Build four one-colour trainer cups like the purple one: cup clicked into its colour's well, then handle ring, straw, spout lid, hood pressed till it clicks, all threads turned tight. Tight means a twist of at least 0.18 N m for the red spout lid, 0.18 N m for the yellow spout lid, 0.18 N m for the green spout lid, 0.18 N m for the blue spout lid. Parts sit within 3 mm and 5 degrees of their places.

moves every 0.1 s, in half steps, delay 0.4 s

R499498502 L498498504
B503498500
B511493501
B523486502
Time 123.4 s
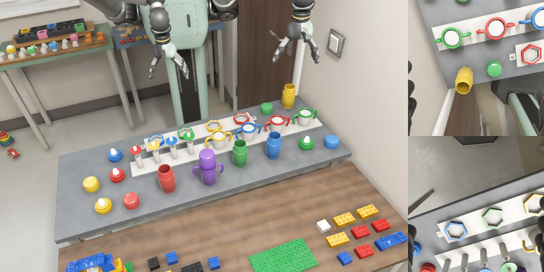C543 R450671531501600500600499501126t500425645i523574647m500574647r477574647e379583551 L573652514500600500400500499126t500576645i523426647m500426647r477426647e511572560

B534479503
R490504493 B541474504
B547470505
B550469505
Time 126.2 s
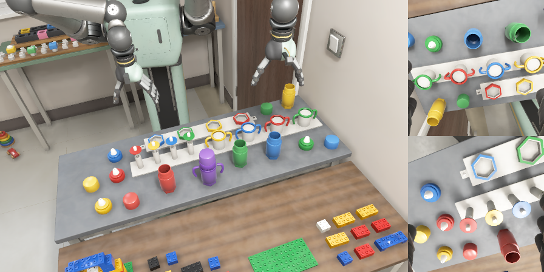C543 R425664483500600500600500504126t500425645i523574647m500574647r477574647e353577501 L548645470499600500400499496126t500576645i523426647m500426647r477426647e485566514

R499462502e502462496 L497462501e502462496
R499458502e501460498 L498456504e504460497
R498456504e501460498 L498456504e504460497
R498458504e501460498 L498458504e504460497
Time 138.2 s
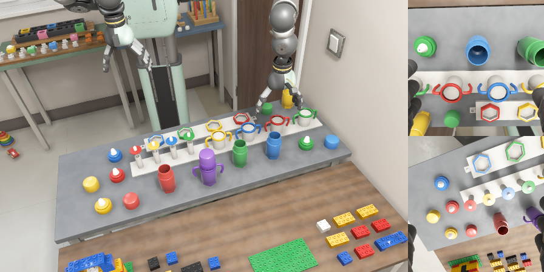C543 R425632483500600500600500504126t500425645i523574647m500574647r477574647e353544501 L551672467500600500402500480119t500570645i523433647m500433647r477433647e565584537

L496570500497504501500t500500501
L497546501t500485502i500512501m500512501r500512501
L496522503t500502499i500501500m500501500r500501500
L496506503t500499498i500500499m500500499r500500499
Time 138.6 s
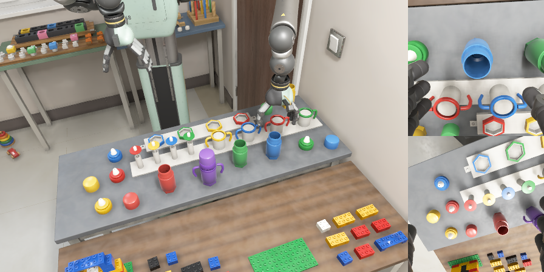C543 R425632483500600500600500504126t500425645i523574647m500574647r477574647e353544501 L550689467500600501402500483099t500560646i523443647m500443647r477443647e565589534

L499500502t500496499i500502500m500502500r500502500
L499498502t500476499i500513500m500513500r500513500
Lt500500499i500499500m500499500r500499500
L497500501t500503499i500499499m500499499r500499499
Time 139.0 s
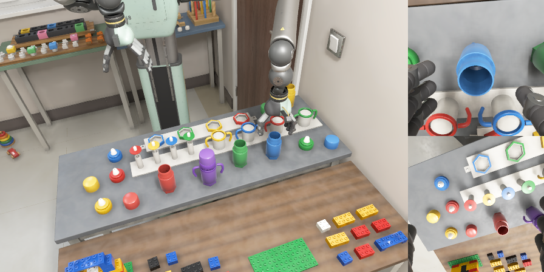C543 R425632483500600500600500504126t500425645i523574647m500574647r477574647e353544501 L550699467500600500401499484088t500555647i523448647m500448647r477448647e564594532

L497520501t500506499i500499499m500499499r500499499
L497546501t500498500i500506500m500506500r500506500
L497560501500502500500t500492500i500509500m500509500r500509500e488516474
L498560499t500489500i500511500m500511500r500511500
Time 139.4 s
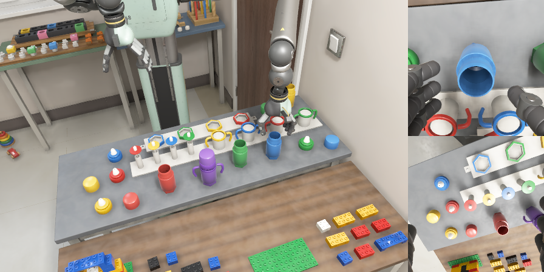C543 R425632483500600500600500504126t500425645i523574647m500574647r477574647e353544501 L550699467499600500401499484076t500546646i523452647m500452647r477452647e564594532

L497542501497500501500t500490500i500512500m500512500r500512500
L498524504i500512500m500512500r500512500
L496508503t500493500i500512500m500512500r500512500
Lt500492500i500511500m500511500r500511500
